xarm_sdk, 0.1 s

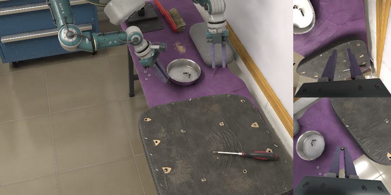R 290 149 140, 22 49 -85, 78 -61 -15, 10. L 304 363 176, 42 3 -91, 35 92 19, 28. Camera 1253 -187 1170, -64 17 -75, 25 97 1
right.set_servo_cartesian([290.1, 149.1, 139.9, -170.1, -30.9, 46.8])
right.set_gripper_position(104)
left.set_servo_cartesian([304.3, 363.4, 176.5, 167.9, 21.9, 154.3])
left.set_gripper_position(297)

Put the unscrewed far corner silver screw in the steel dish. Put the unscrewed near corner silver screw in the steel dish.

right.set_servo_cartesian([246.9, 184.2, 121.2, -164.4, -34.9, 47.2])
right.set_gripper_position(2)
left.set_servo_cartesian([326.5, 376.6, 192.5, 166.9, 21.3, 157.4])
